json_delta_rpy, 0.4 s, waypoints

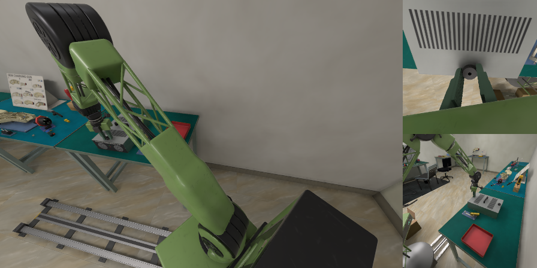R 852 213 93, 0 0 -100, -52 -85 0, 26. Camera 5 142 693, 57 -47 -67, -63 -78 0

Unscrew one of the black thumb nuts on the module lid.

{"arm": {"position": {"x": 0.8, "y": -1.4, "z": 0.3}, "rotation": {"roll": 0.0, "pitch": 0.1, "yaw": 22.3}, "grip": 0.40}}
